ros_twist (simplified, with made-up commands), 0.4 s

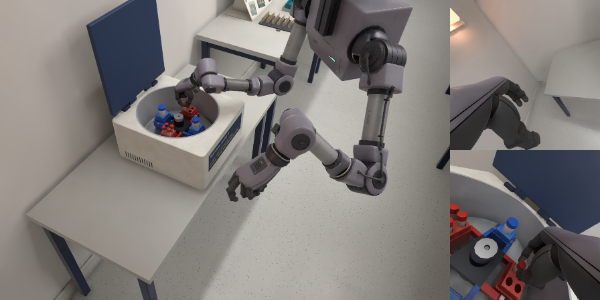R 517 -291 178, -2 -1 -100, 76 -65 -1, 4, tips 15 32 124, 21 56 125, 5 45 63, -12 43 55, -28 40 51. L 504 400 401, 0 1 -100, -100 0 0, 62, tips 15 -8 125, 24 -85 125, 5 -85 126, -11 -40 66, -27 -38 59. Base. Camera 785 957 1183, -25 -66 -71, -95 31 4

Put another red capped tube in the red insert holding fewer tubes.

right_twist: {linear: {x: 0.001, y: 0.000, z: 0.015}, angular: {x: 0.00, y: 0.02, z: 0.02}}
right_gripper: {position: 0.006}
right_thumb: {thumb_x: -0.006, thumb_y: -0.026, thumb_z: 0.006}
right_index: {index_x: 0.001, index_y: 0.022, index_z: 0.008}
right_middle: {middle_x: 0.000, middle_y: 0.000, middle_z: 0.000}
right_ring: {ring_x: 0.000, ring_y: 0.000, ring_z: 0.000}
right_little: {little_x: 0.000, little_y: 0.000, little_z: 0.000}
left_twist: {linear: {x: 0.000, y: 0.000, z: 0.000}, angular: {x: 0.00, y: 0.00, z: 0.00}}
left_gripper: {position: 0.062}
left_thumb: {thumb_x: 0.000, thumb_y: 0.000, thumb_z: 0.000}
left_index: {index_x: 0.000, index_y: 0.000, index_z: 0.000}
left_middle: {middle_x: 0.000, middle_y: 0.000, middle_z: 0.000}
left_ring: {ring_x: 0.000, ring_y: 0.000, ring_z: 0.000}
left_little: {little_x: 0.000, little_y: 0.000, little_z: 0.000}
cmd_vel: {linear: {x: 0.000, y: 0.000}, angular: {z: 0.000}}
